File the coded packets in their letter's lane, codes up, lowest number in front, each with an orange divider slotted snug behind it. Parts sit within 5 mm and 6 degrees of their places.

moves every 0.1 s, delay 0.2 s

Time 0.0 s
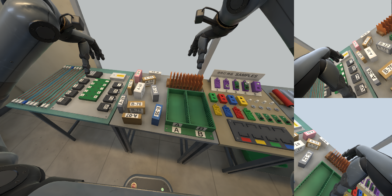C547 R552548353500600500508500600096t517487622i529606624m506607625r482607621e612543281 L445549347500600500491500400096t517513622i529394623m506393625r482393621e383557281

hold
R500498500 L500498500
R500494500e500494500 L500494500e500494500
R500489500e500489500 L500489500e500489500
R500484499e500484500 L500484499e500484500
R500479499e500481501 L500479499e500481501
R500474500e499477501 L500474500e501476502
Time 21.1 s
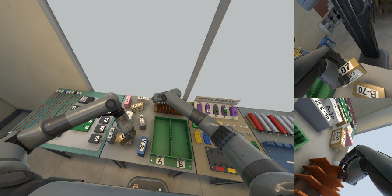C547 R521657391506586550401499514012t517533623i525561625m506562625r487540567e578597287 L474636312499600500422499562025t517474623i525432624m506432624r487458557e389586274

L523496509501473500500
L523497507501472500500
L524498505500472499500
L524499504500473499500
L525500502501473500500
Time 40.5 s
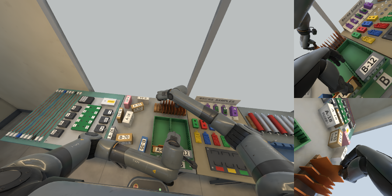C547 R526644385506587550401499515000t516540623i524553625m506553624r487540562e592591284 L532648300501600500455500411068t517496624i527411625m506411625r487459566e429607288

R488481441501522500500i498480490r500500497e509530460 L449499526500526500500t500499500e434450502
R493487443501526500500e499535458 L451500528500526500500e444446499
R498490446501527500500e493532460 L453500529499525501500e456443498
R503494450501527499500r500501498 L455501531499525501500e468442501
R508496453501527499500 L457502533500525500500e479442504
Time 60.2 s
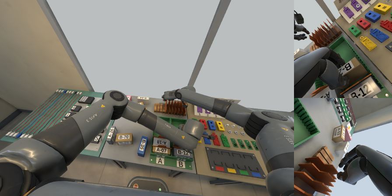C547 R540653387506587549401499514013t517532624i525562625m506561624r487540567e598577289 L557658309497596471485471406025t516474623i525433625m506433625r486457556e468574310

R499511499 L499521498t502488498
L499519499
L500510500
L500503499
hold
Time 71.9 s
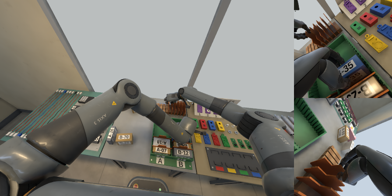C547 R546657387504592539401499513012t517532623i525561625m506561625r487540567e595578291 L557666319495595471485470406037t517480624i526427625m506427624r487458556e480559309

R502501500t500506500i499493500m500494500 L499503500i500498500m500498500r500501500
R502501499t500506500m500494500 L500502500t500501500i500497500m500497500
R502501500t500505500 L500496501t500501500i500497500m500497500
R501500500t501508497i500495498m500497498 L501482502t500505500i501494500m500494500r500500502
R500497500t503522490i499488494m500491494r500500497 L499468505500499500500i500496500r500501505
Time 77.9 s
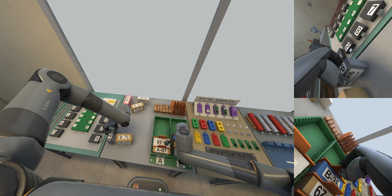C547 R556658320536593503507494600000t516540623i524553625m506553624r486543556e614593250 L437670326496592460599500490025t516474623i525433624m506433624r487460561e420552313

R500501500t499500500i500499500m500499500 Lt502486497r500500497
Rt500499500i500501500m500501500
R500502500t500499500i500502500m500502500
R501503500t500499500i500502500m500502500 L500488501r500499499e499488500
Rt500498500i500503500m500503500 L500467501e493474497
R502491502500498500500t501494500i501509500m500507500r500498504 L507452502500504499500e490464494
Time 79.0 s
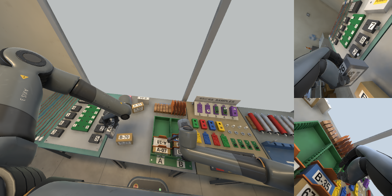C547 R559648326535593507495494600013t517532624i525562624m506561625r487540562e621581252 L447644330491592461595496469025t517474624i525433625m506433624r487458557e421533312

R510487540498475501500 L556489510497527495500e531497508
R506489538498475501500 L554493507497527495500e530500507
R503490537499475502500 L554495505497527496500e530502506
R501493537499475502500 L553497504496527496500e531504505
R500495537498475501500 L554500501496527497500e531507504
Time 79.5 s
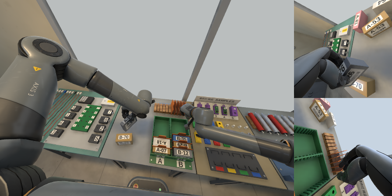C547 R564639349526595520447497584013t517532624i525561624m506561625r487540566e624566257 L480636335477591464564486424025t517474624i525433625m506433624r487458557e437532316

R498496538498475501500 L555503499496527497500e533509503
R495498536498476501500 L553505496496525497500e533509501
R493499534499478500500 L550507494496523498500e534510499
R491502531499480500500e480496532 L547509492496521499500
R488507532498478500500e474514533 L549515486496521499500
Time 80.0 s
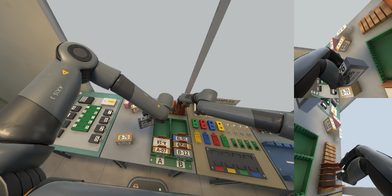C547 R562638369514595526415498552013t517532624i525561624m506561625r487540566e617555275 L509638334464589471520477405025t517474624i525433625m506433624r487458557e456536316

R484513534498476500500 L550521482496522499500
R483521528498478500500 L535531483497517499500
R487527519498483500500 L514537487498511499500
R492520509499490500500 L502526492
L499510497500502499500
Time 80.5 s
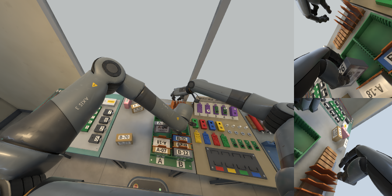C547 R554645384504596527402499519013t517532624i525561624m506561625r487540566e598568291 L528649327456587478489470405025t517474624i525433625m506433624r487458557e471548314

hold
R503499499501500499500 L500499498
R502500500
R501501500 L500500501
R500508501 L499507499500500501500
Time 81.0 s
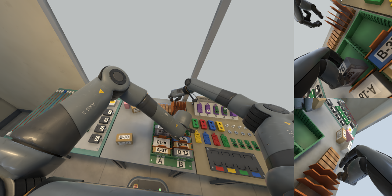C547 R553649386503596528401499513013t517532624i525561624m506561625r487540566e596570293 L529654326456587479485470406025t517474624i525433625m506433624r487458557e471550314

R501517501 L499515495500501501500
R500520500500500499500 L499520494e509510496
R497518500 L500522497e508513496
R496511501 L500522499
L499520499
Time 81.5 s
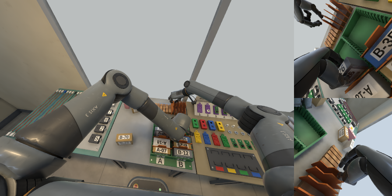C547 R553657386504596528401500513013t517532624i525561624m506561625r487540566e592575294 L529663324455587480485470406025t517474624i525432625m506433624r487458557e474555312

L499511499
L500503499
hold
hold
hold
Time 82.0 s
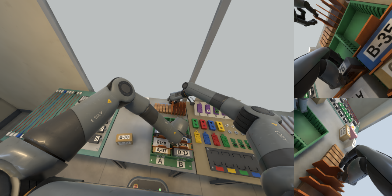C547 R553658386504596528401500513013t517532624i525561624m506561625r487540566e592575294 L529668324455587479485470406025t517474624i525433625m506433624r487458557e475559311

Lt500487497r500499500
hold
hold
hold
hold
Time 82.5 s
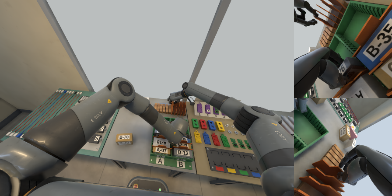C547 R553658386504596528401500513013t517532624i525561624m506561625r487540566e592575294 L529668324455587479485470406025t516474624i525433625m506433625r486457557e475559311

hold
hold
hold
R501501499t500505500i500496500m500495500 L500501500t501493499i500504500m500504499
R502501499 Lt500499500i500501500m500501500
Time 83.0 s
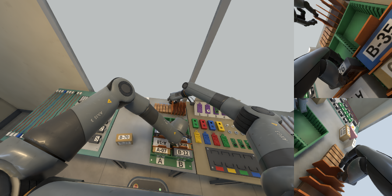C547 R553658386504596528401500513013t517532624i525561624m506561625r487540566e592575294 L529668324455587479485470406025t516474624i525433625m506433625r486457557e475559311

R502501500t500505500i500496500m500495500 L499502500t500501500i500499500m500499500
Rt500505500i500495500m500495500 Lt500501500i500498500m500498500
R501501500t500505500m500495500 L500500500t500501500i500497500m500497500
Rt500505500i500495500 L500496500t500502500i500497500m500497500
Rt501507497i500497499m500497498 L501482502t501508500i501492500m500493500r500501503
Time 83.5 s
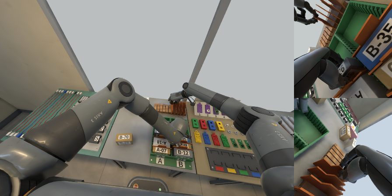C547 R554658386504596528401500513001t517538624i524555625m506555625r487540566e592575294 L528668324455587479485470406029t516476624i526431625m506430625r486457557e475560311

R501497500t503521490i499491495m500491494r500500498 L499468507r500502506
R500480500t505534482i499484492m500485490r500500497 L487462514501500499500m500495500r500503507e480468510
R498462498500501500500t505536480i499483491m500483490e520476495 L473463521502500497500t500502500r500501506e468463512
R492454489500505500500t505534481r500500497e529466490 L461474528503499494500r500500504e457469512
R485455478500510500500i499482492r500500497 L454485533503499493500r500500503e451478508
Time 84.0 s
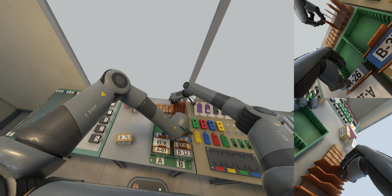C547 R554652386504596528401500513000t517540623i524554624m506553624r487540564e596570292 L525655328456588481484471405044t516484624i526423625m506424625r487460563e466546315

R483466472501515500500t506533482 L456492535503499493500e454485504
R483478472501519501500r500500497 L462495535503498493500
R483485472500521501500e518490481 L466497538504498493500
R482488472500521501500e515508481 L469499543504499492500
R482492472501522501500i498481491r500501498 L472501546504499492500
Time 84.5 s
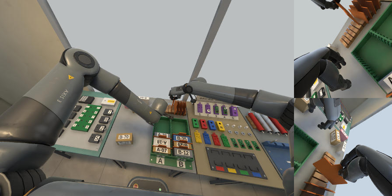C547 R546632372512596526409500542000t517541622i524555624m506553624r487540560e611554283 L502647350470595486483481403045t516484624i526423625m506423625r487460566e443538317

R481493472501524501500 L474502552505498491500
R481494472501525501500 L479503556506498490500e483512498
R481495472501526500500r500501498 L485504559506498491500e495515500
R482497472502526500500 L492506560505498491500e504522502
R483500471502526500500 L500510560505498491500
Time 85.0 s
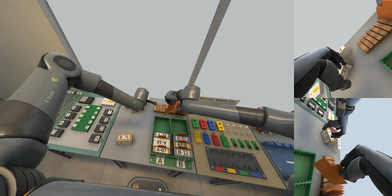C547 R538629357520596520432499574000t517541623i524555624m506553624r487541558e614565277 L491649375485599493483491402044t516484624i526423625m506423625r487460566e432544317

R483503471501525500500 L505513556505499493500
R482505470501525500500 L508517546504499494500e532535500
R483510468501525499500 L510517533503499495500
R484516466501525499500e473527513 L508509516
R485523467501524499500e472525512 L504503505
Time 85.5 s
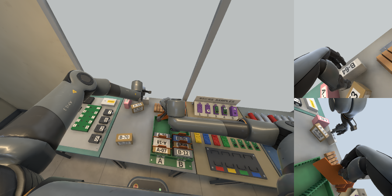C547 R528630339528596510479496598000t517541623i524555624m506553624r487542556e606578280 L492657406499600500485499401044t516484624i526423625m506423625r487460567e445561317

R489529472500518499500e476525505
R493530480500512499500e483522499 L501500499501500500500
R498518490
R500505497
R501501499499500500500
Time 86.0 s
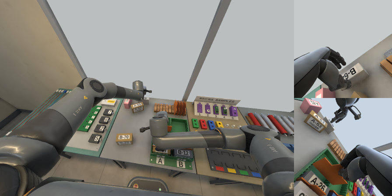C547 R523643326530595502508495600000t517541623i524555624m506553624r487542556e596590283 L493657407500600501485501401044t516484624i526423625m506423625r487460567e447563317

R500500500
hold
hold
R499504496500498499500 L498512501t500498500i500502500m500501500
R500508492500496498500 L496523502499500501500t501496499m500502499
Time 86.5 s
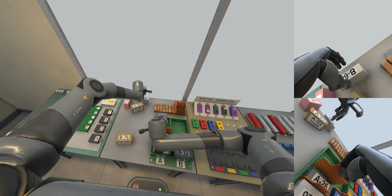C547 R523643326530595502508496600000t517541623i524555624m506553624r487542556e596590283 L493658407500600501485501401044t516484624i526423625m506423625r487460567e447563317

R500508493500496498500 L497524501t501492499i500504499m500504499r500500498
R499506498 L499518501t500497500i500502500m500501500r500499500
R499505499 L499511500t500501500r500500501
R500504499 Lr500500501
R502504500
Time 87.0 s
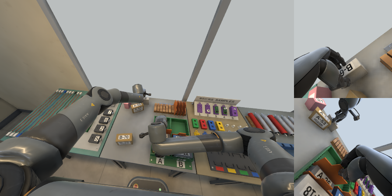C547 R523647324532595503504496600000t517541623i524555624m506553624r487542556e595591282 L492668407499600500485500401037t517479624i526426625m506425624r487459566e452574313

R504504500
R503505499
R500507499
R499505500
hold
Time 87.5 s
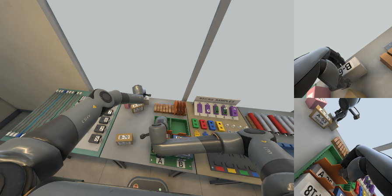C547 R524650324532595503504495600000t517541623i524555624m506553624r487542556e596591281 L491668408499600500485500401039t517481623i526426625m506425625r487460567e452574313

hold
R503503499500500503500 L500500500t500497500i500504500m500503500
R505507499501500506500 L500501500t500495500i499506500m500505500
R505510499501500505500 Lm500505500
R503512499500500503500 L501501499t500496500i499506500m500505500
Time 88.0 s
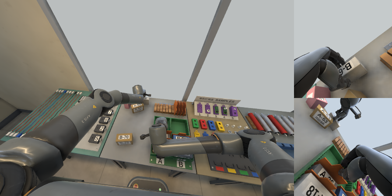C547 R525652324528596503504495600000t517541623i524555624m506553624r487542556e598591279 L492668408499600500485500401034t517479623i526429625m506427625r487460567e453574313

R501513500e500501499 L500502500t500497500i499506500m500505500
R500511500 Lt500497500i500501499m500505500
R499508500 Lt500501500i500500499m500502500
R500506499t506532483i498480490r500501500 Lt500495499i500505499m500501499
Lt501490498i499508499m500503498r500500497
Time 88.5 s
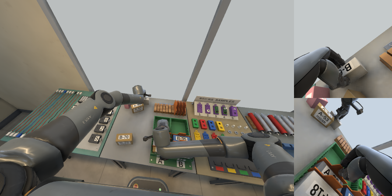C547 R525657324526597503504495600000t517541623i524555624m506553624r487542556e599592278 L492668408499600500485500401027t517477624i525433625m506433625r487460567e453575313

Lt501486497i499509498m500505498
Lr500500497
Lt501487497i499508498m500506498r500500497
R500501500t504525488i499485493m500487493 L500500500t502487497r500500497
Rt501509497i500495498m500496498 Lr500500497
